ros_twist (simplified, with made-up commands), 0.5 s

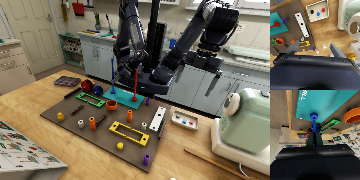R 385 -71 106, 35 -60 -71, 86 51 0, 9. L 467 342 252, 17 -6 -98, 34 94 0, 110. Base. Camera 935 299 491, -77 -31 -56, -42 90 7

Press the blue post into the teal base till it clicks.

right_twist: {linear: {x: 0.004, y: -0.003, z: -0.019}, angular: {x: -0.01, y: 0.00, z: 0.00}}
right_gripper: {position: 0.000}
left_twist: {linear: {x: 0.000, y: 0.000, z: 0.000}, angular: {x: 0.00, y: 0.00, z: 0.00}}
left_gripper: {position: 0.110}
cmd_vel: {linear: {x: 0.000, y: 0.000}, angular: {z: 0.000}}
